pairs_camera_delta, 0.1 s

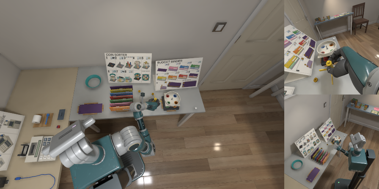R 108 47 1113, 27 -34 90, 93 33 -15, 16, tips 15 31 124, 23 63 125, 6 62 125, -10 40 59, -21 40 54. Base. Camera 1151, 1 -45 -89

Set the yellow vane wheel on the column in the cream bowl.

position x=+27 y=-32 z=-25 rotation rx=+0.1 ry=-0.2 rz=-0.9 grip=-15 thumb thumb_x=+2 thumb_y=+14 thumb_z=-3 index index_x=-1 index_y=-7 index_z=-2 middle middle_x=-1 middle_y=-5 middle_z=-2 ring ring_x=+0 ring_y=+1 ring_z=-1 little little_x=+0 little_y=+1 little_z=-1 | base forward=+0 left=+0 turn_left=+0.0
